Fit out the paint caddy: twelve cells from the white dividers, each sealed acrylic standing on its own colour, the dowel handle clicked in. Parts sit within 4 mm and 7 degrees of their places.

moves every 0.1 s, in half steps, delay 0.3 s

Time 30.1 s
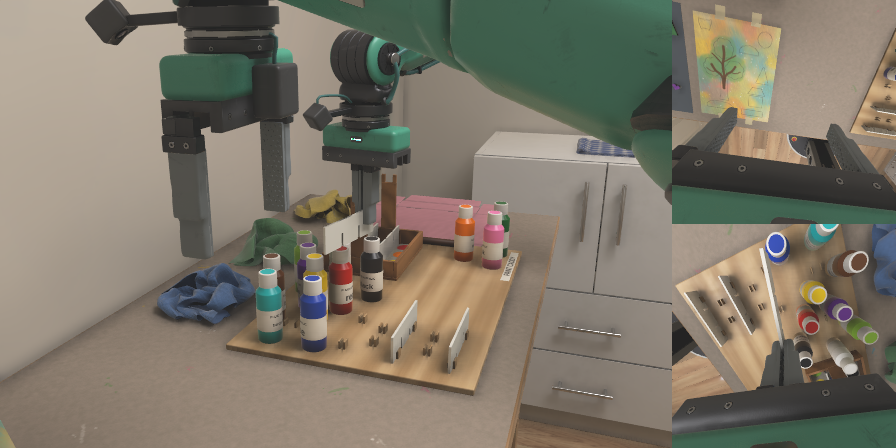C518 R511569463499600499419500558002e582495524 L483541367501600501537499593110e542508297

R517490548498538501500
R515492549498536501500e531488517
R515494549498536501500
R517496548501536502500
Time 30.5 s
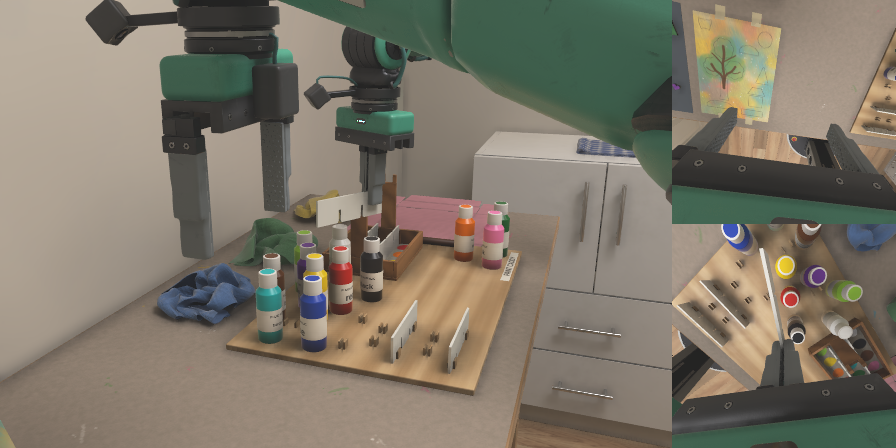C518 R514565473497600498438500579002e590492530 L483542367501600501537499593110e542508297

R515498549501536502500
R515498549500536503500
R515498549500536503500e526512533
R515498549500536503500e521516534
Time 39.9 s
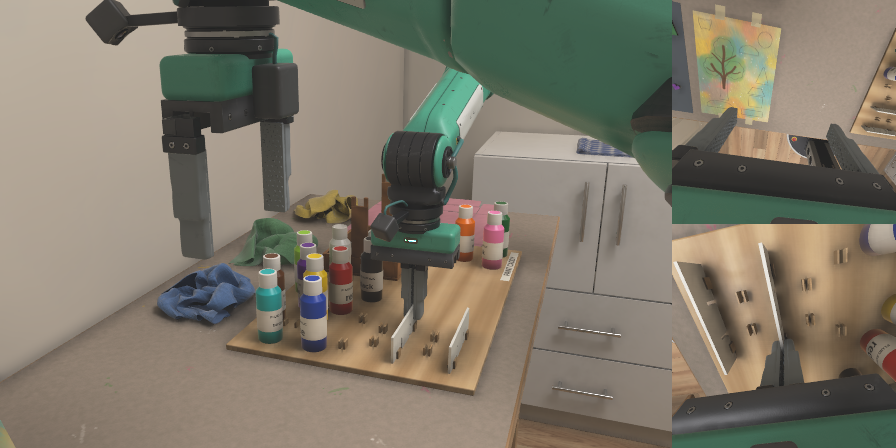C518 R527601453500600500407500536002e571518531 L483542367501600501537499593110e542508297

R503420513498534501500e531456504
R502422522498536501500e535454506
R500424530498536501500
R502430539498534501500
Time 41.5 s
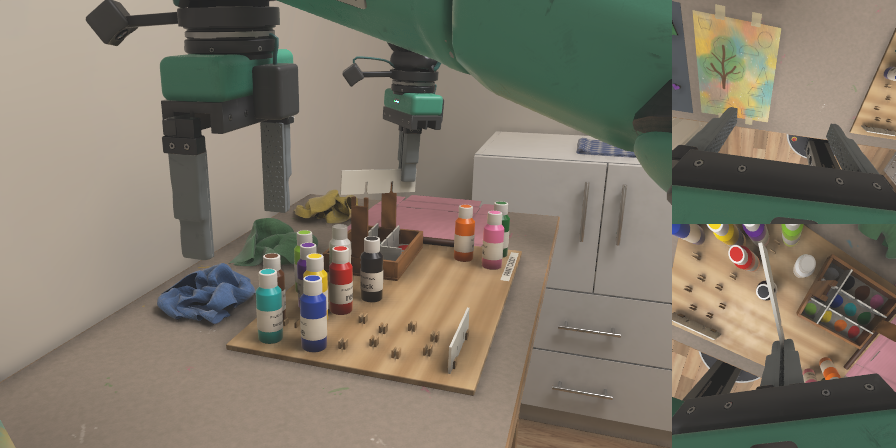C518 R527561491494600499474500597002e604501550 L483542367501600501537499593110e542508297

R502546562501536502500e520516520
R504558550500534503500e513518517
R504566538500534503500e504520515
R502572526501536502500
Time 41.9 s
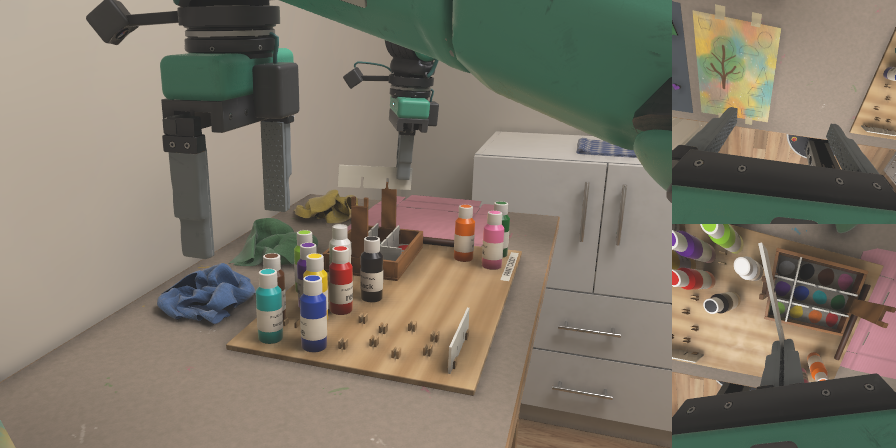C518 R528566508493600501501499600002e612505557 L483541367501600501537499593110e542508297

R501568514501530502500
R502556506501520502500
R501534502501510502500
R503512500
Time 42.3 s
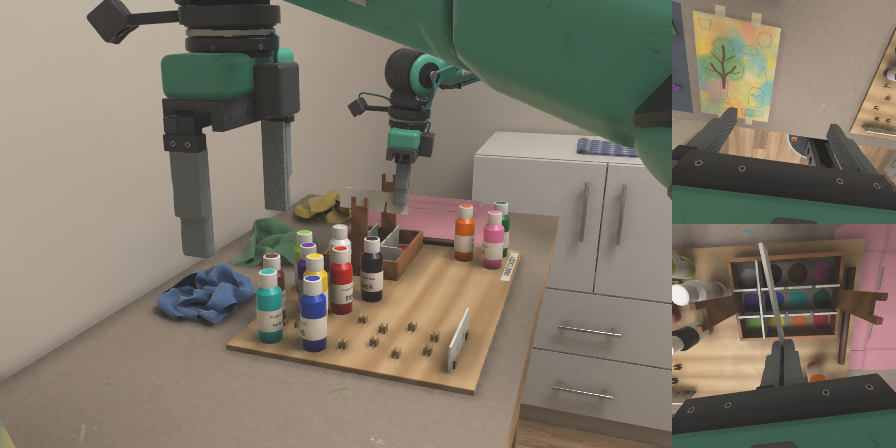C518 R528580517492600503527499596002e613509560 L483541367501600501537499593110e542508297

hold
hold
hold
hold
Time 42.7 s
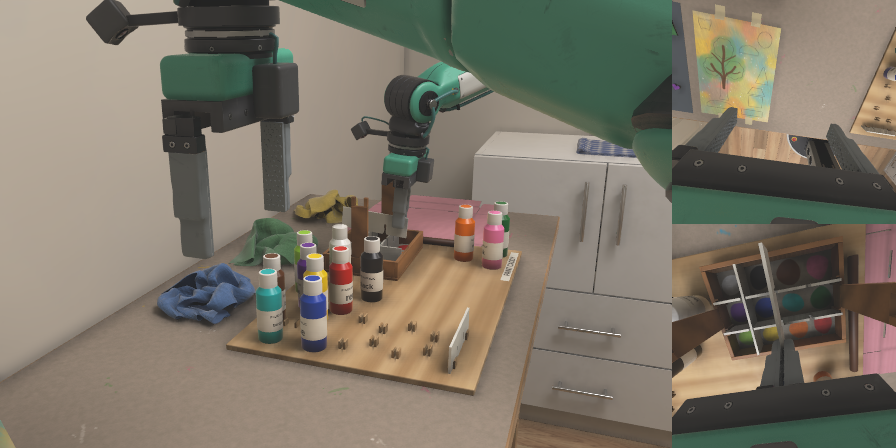C518 R528589518492600504536499593002e612512561 L483541367501600501537499593110e542508297

R503500500
R504504499
R504508499498500501500
R503510500
R503510500
R503510500
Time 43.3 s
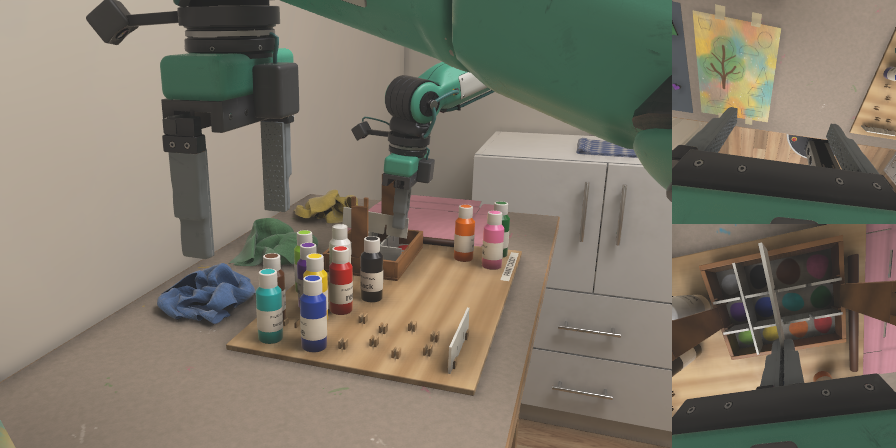C518 R528589518492600504536499593002e612512561 L483541367501600501537499593110e542508297

R503508500
R503508500
R506506498
R506506498
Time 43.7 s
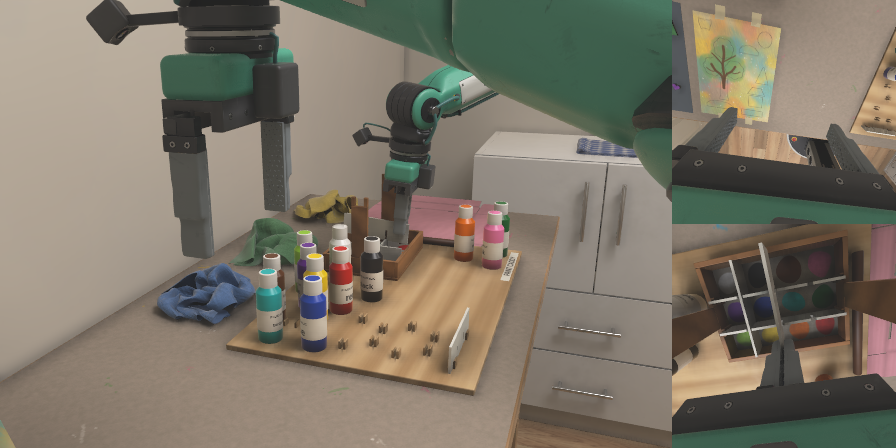C518 R528592518491600504536500593002e612513561 L483541367501600501537499593110e542508297

R503508500499500498500
R503510500
R500510500499500496500
R500510500498500494500
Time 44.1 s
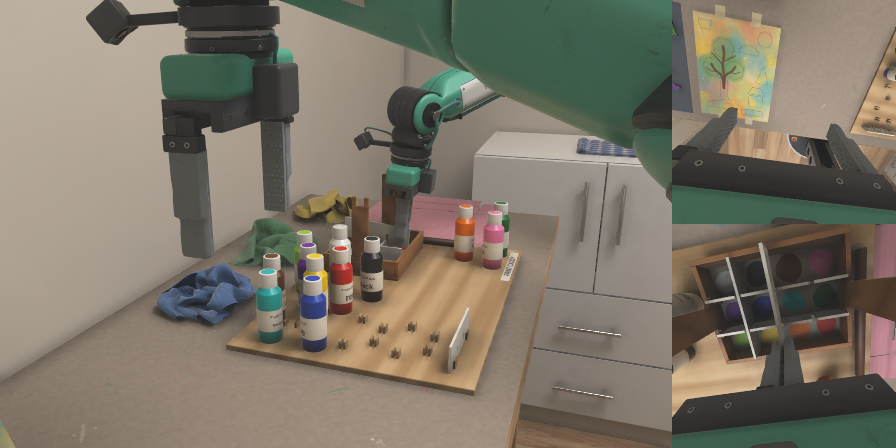C518 R528593517491600504536500593002e612514562 L483541367501600501537499593110e542508297

R500510500497500492500
R503508500498500494500
R503510500499500496500
R503510500498500497500e488500494
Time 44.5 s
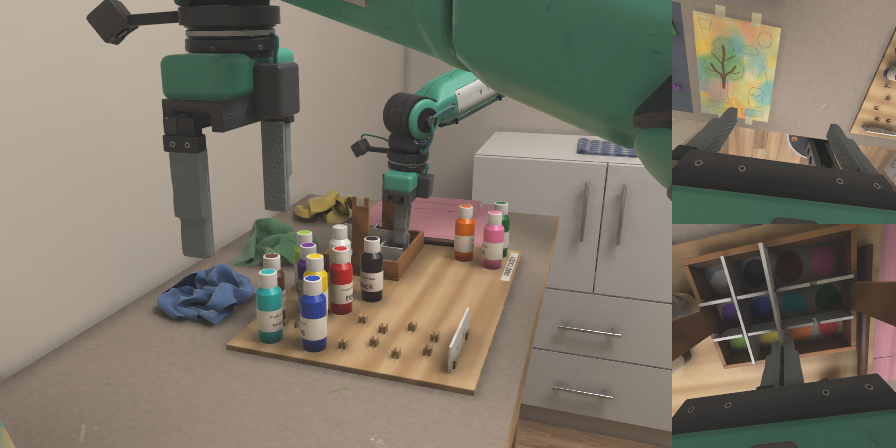C518 R528596517495600502536500593002e610515561 L483541367501600501537499593110e542508297

R501508502498500497500e488502494
R501504502
hold
R503500500
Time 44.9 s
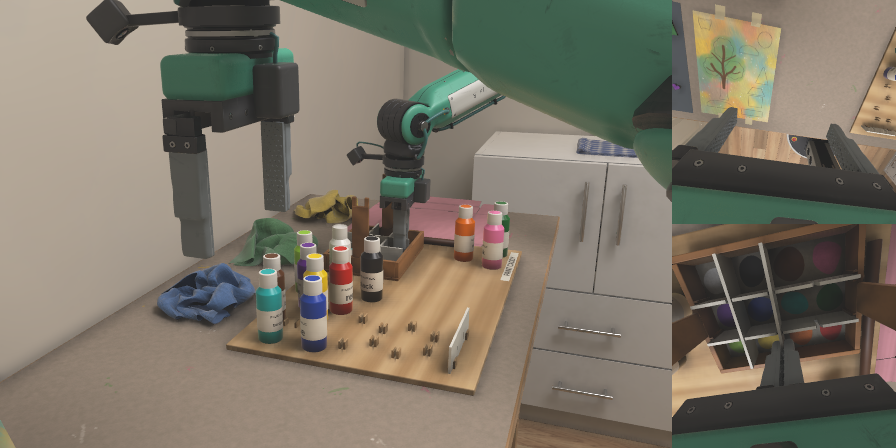C518 R528599517499600501536500593002e608516561 L483541367501600501537499593110e542508297

hold
R502500499500500500516
hold
R503498500
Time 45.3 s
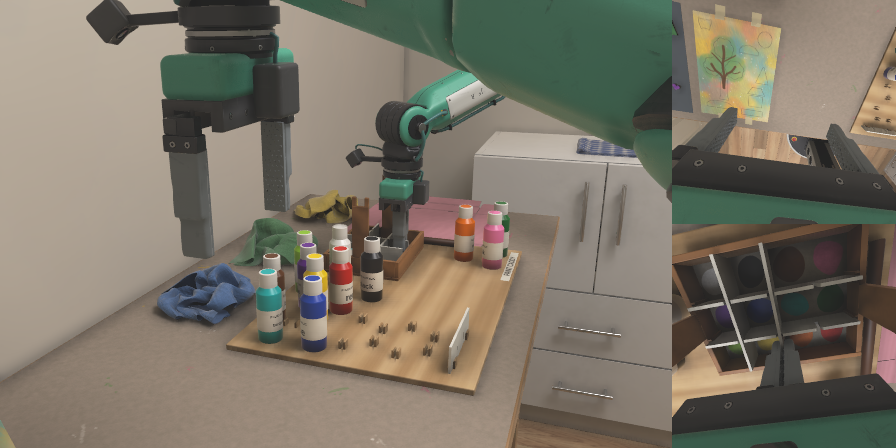C518 R528599518499600500536500593002e607516561 L483541367501600501537499593110e542508297

R503482500
R503462500
R503452498
R504456492500496500500
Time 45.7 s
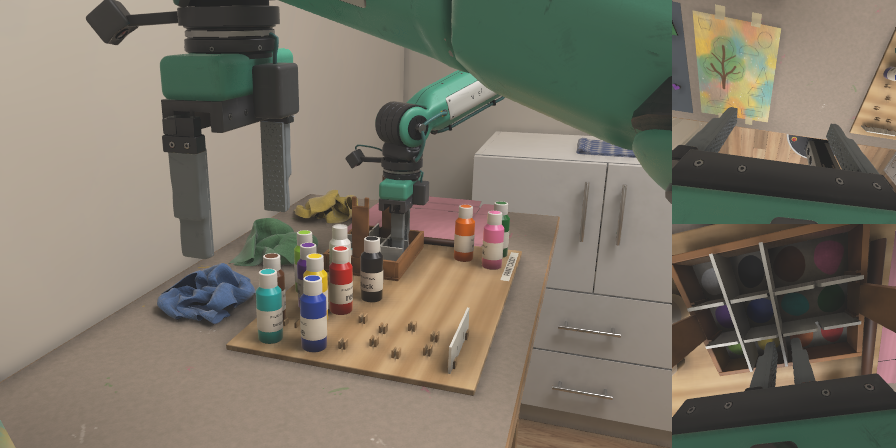C518 R528599517499600500536500593018e607516561 L483541367501600501537499593110e542508297

R504470476500486500500
R507486454500474500500
R512498440500466500500
R513500435500464500500e472490481
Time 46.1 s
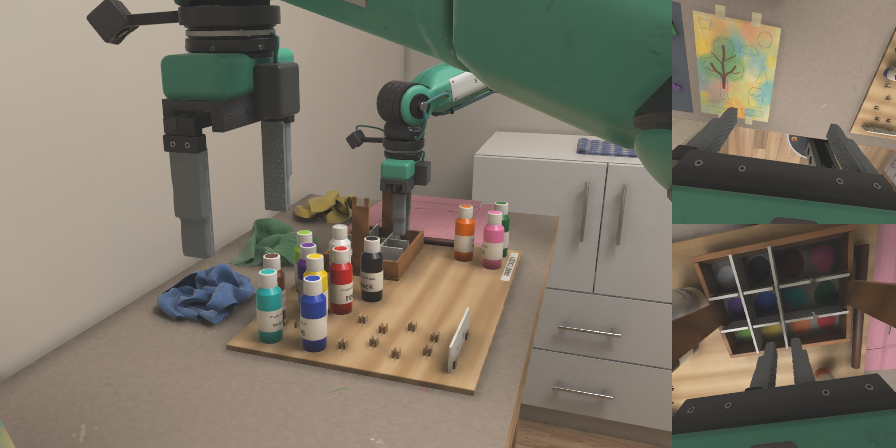C518 R528590516499600500534500594018e609513560 L483541367501600501537499593110e542508297

R514498433499462498500
R514496433500462500500
R514500433500462500500
R513498432500462500500
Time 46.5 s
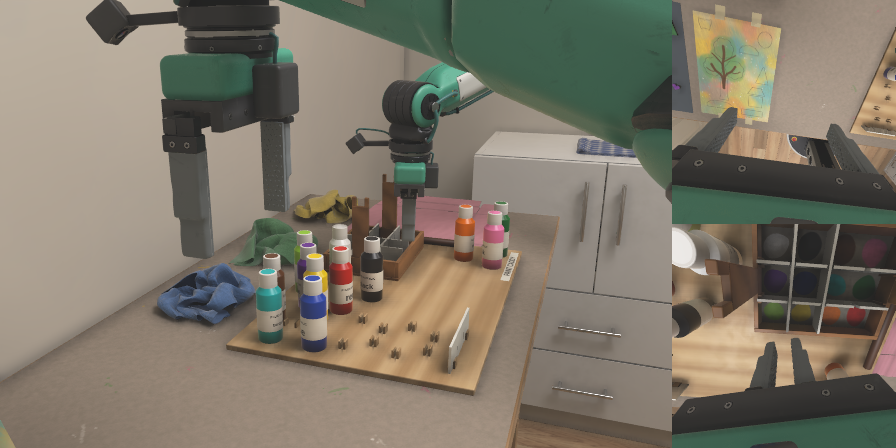C518 R530589503500600500509500600018e605511557 L483541367501600501537499593110e542508297

R514498433500462500500
R513498435498462501500
R513500435497462500500e465496471
R513498435499462498500
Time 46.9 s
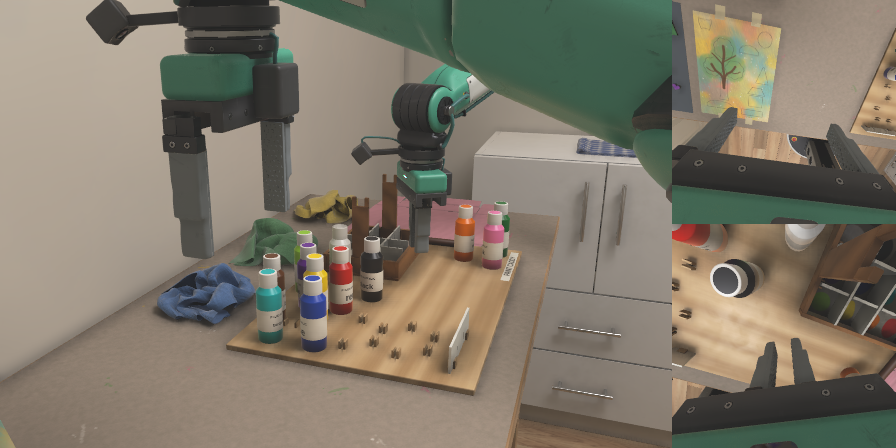C518 R533589488500600501479499598018e598510553 L483541367501600501537499593110e542508297

R514498433500462500500
R514498433500462500500
R514498433498464501500
R514498433498464501500
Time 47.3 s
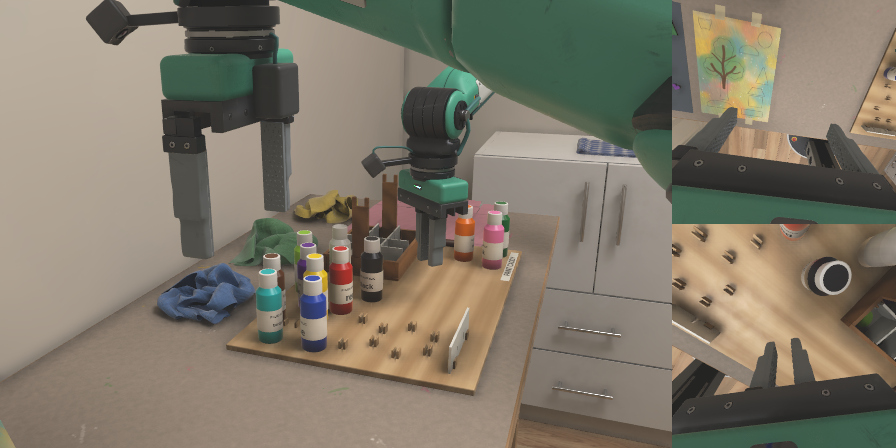C518 R536589473500600500452500588018e591509546 L483542367501600501537499593110e542508297

R514500436500462500500
R513498435500462500500
R513498435500462500500e463500455
R514500436500462500500e464500454
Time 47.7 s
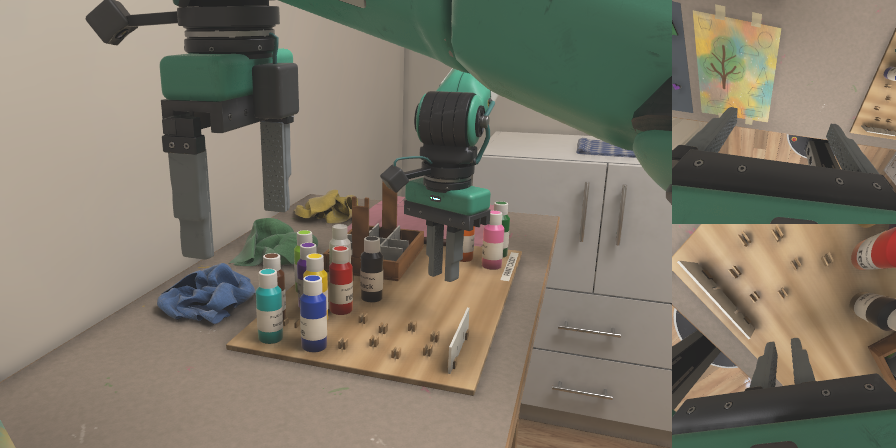C518 R538589458500600500429500571018e583509538 L483541367501600501537499593110e542508297

R511506446498466501500e468508462
R508518461498472501500
R507516479499482498500
R505506494499492498500
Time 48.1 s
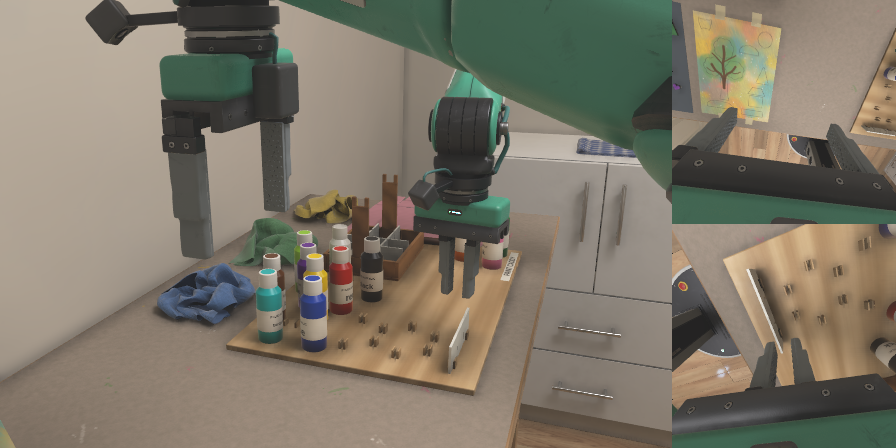C518 R541590443500600501412500547018e574508528 L483541367501600501537499593110e542508297

hold
R503498500
hold
hold
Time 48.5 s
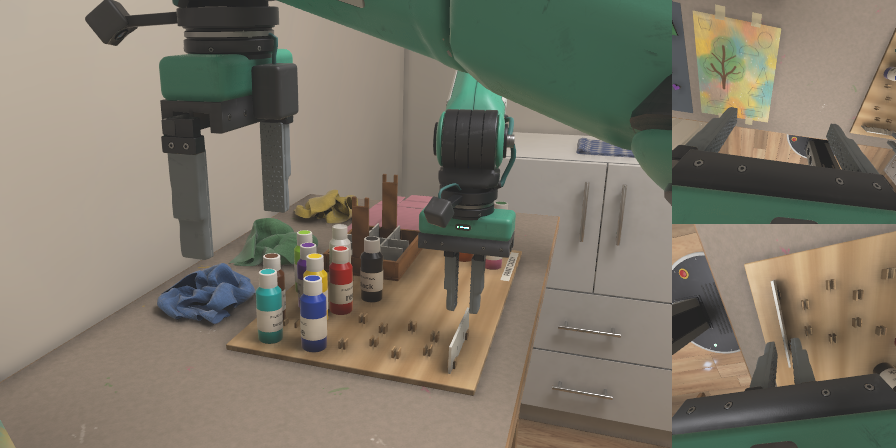C518 R541592439501600500407500537018e570511525 L483542367501600501537499593110e542508297

R507512515
R513524530
R514532535
R512532529
R509526515
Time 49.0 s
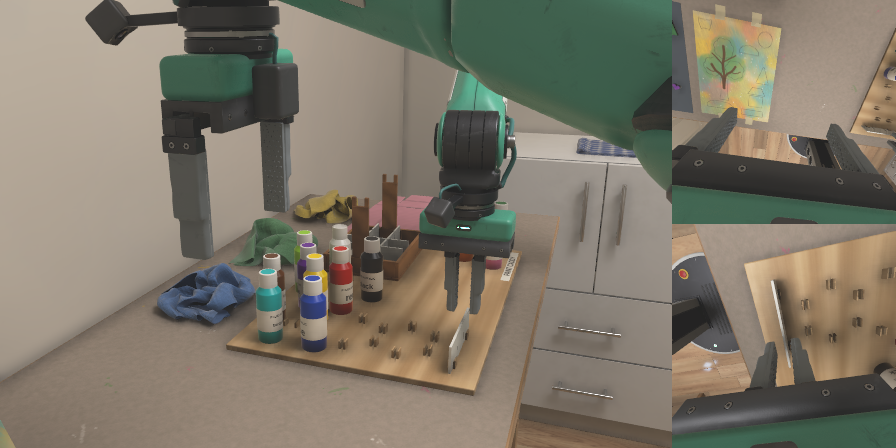C518 R542593440500600500407500537018e571511526 L483542366501600501537499593110e542508297

R505516506501500502500
hold
R503500500
hold
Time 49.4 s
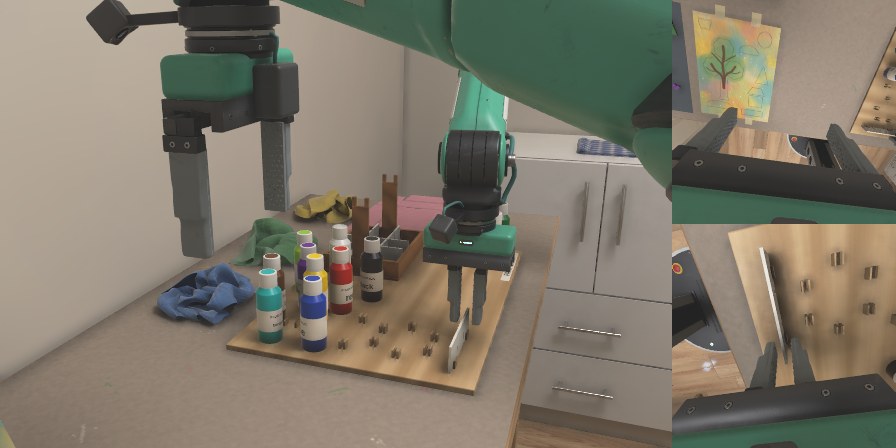C518 R544600446500600500407500537018e572515530 L483541367501600501537499593110e542508297

hold
R503498500500500500482
hold
hold
hold
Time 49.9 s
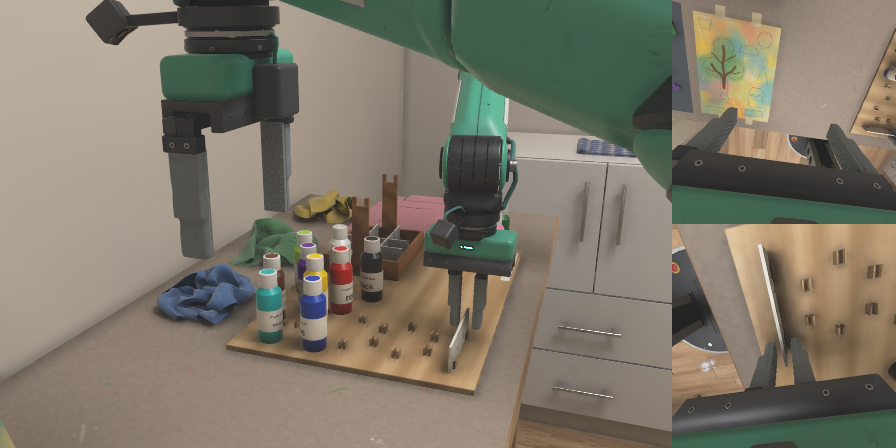C518 R544601446500600500407500537018e572515530 L483541367501600501537499593110e542508297

R501488502498502501500
R501468502498504501500
R502444506498514501500e523472507
R501424512498526501500e535458509
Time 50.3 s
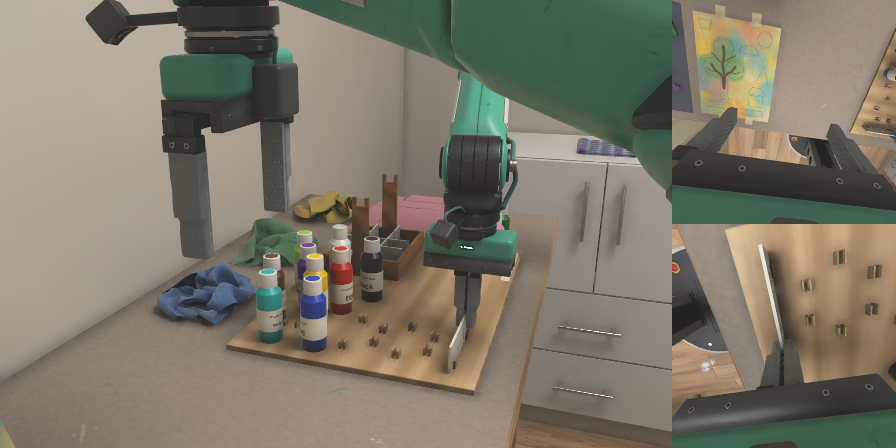C518 R544601446500600501407500537002e572515530 L483542367501600501537499593110e542508297

R499416521498534501500
R496418534498536501500
R496424546498536501500
R494434558498534501500
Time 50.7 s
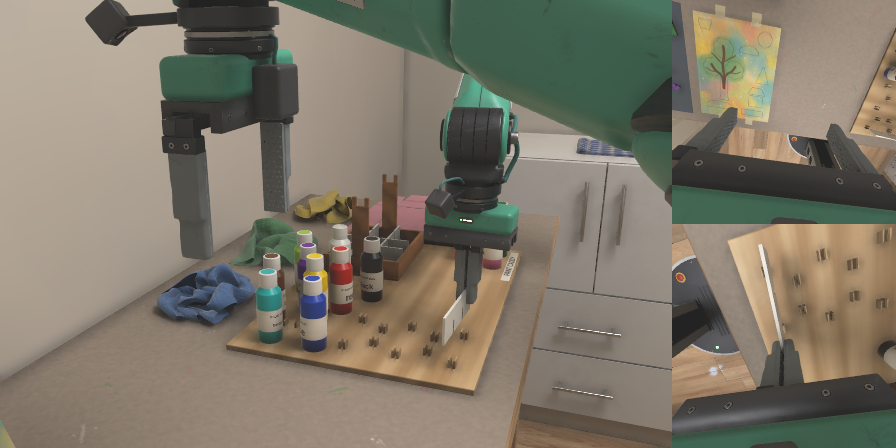C518 R544590447499600499411500546002e577509532 L483542367501600501537499593110e542508297

R493446569498534501500
R490454579500536500500e556490540
R491464583500536500500e555494538
R489474584500534503500e551502539
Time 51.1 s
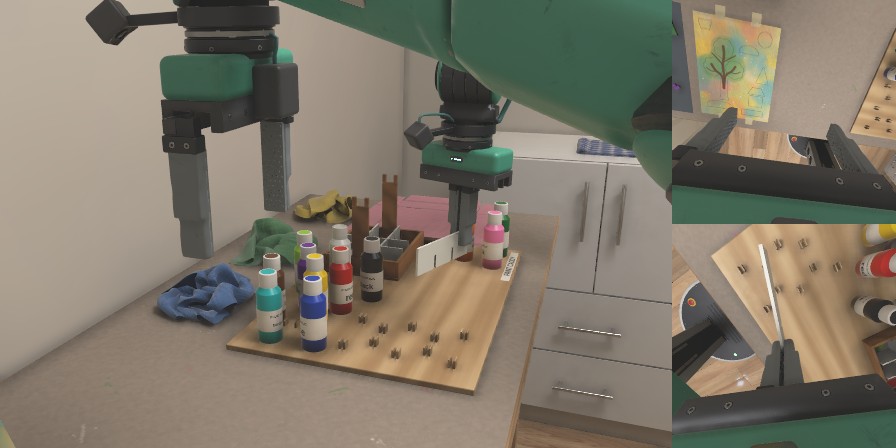C518 R542574457498600498427500568002e588503539 L483541367501600501537499593110e542508297

R489482587500534503500e548508539
R489486590500536503500e545512536
R489492590500536503500e543514533
R489494587501534502500e538516529
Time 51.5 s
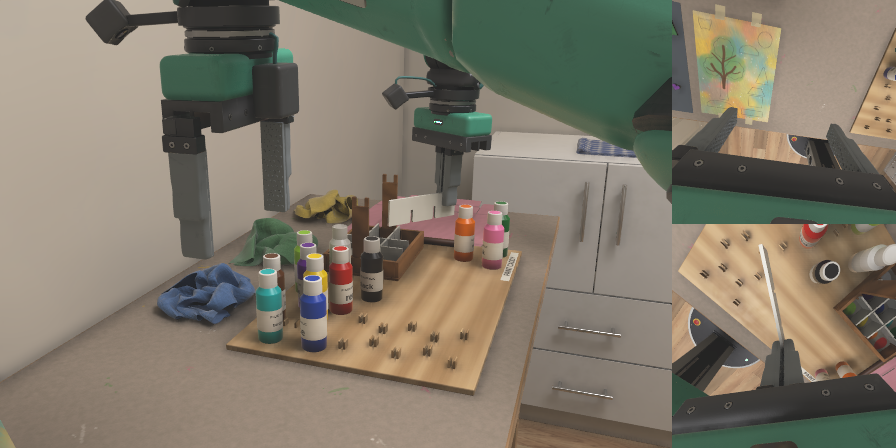C518 R540566474497600498448500586002e601502548 L483541367501600501537499593110e542508297

R489498590501534502500e536516527
R489500590500536503500e534516524
R489506587500536503500e530518522
R489516587501536502500e524522522
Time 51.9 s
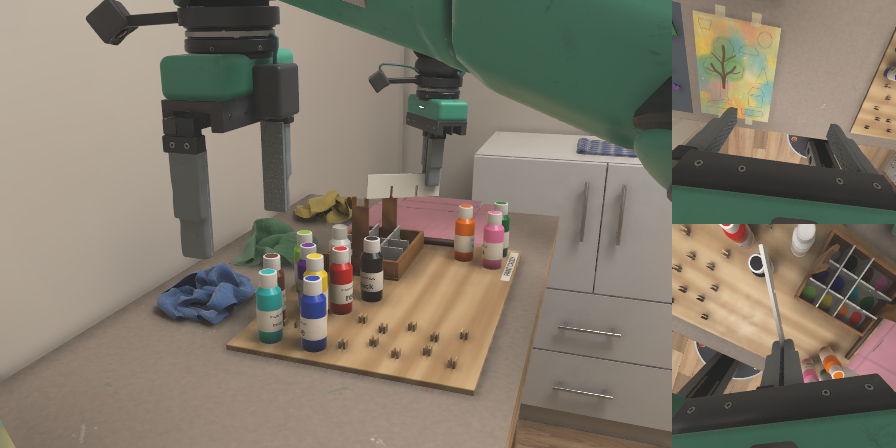C518 R536564494495600499473500596002e611504556 L483542367501600501537499593110e542508297

R489532580501534502500e518522519
R493550569501534502500
R495566552502536503500
R497578538501536504500
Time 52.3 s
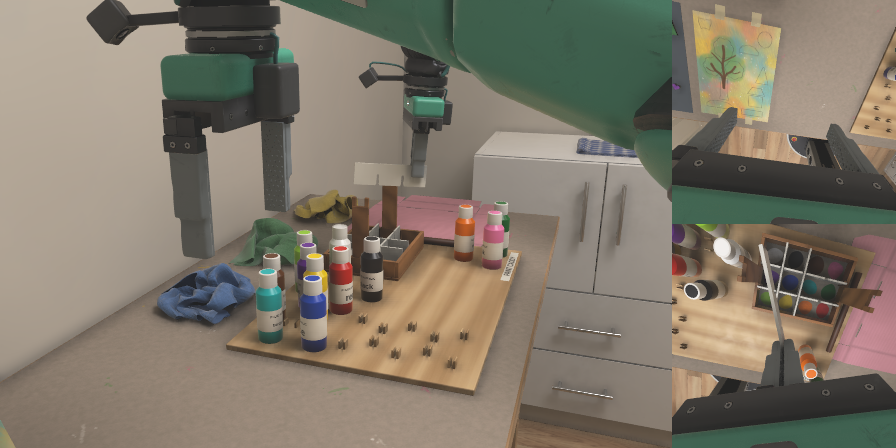C518 R533565514493600500500500600002e618509561 L483541367501600501537499593110e542508297

R499574521500528503500
R500558510501520502500e490514503
R501536502501512502500e488504497
R502514499
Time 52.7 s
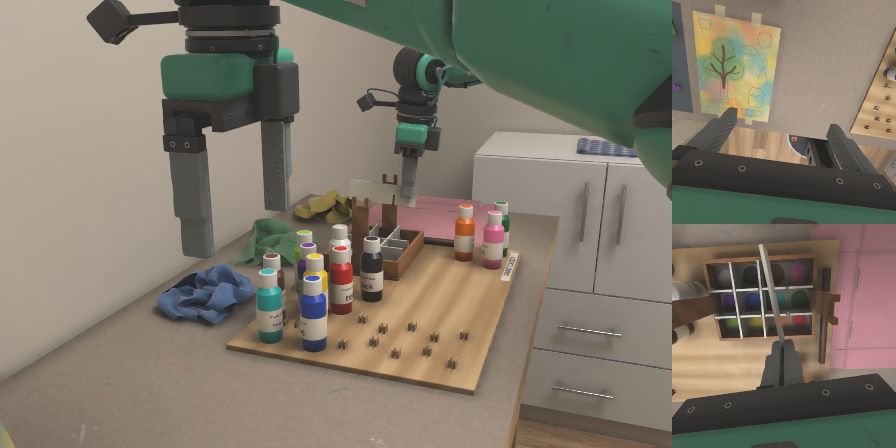C518 R532580526492600503527500596002e620515565 L483541367501600501537499593110e542508297

hold
R503498500
hold
hold
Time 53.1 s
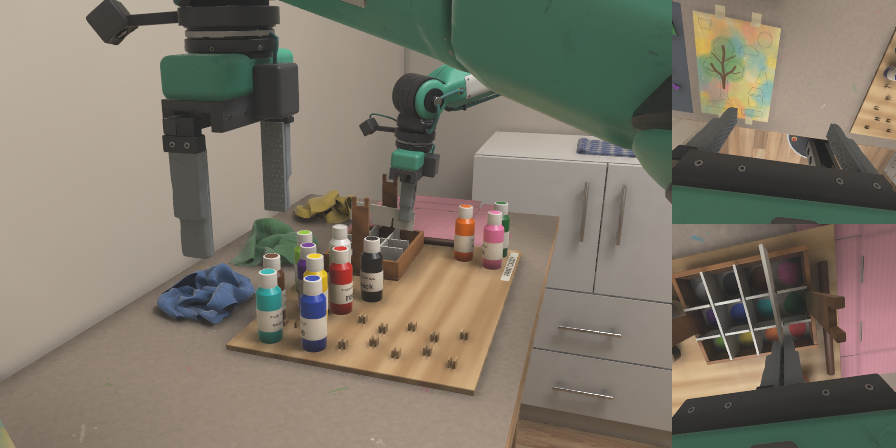C518 R531589527491600504536500593002e619517566 L483541367501600501537499593110e542508297

hold
R502498499
hold
R502498499
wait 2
R503500500
R504504499
R507508499502500499500
R504510499
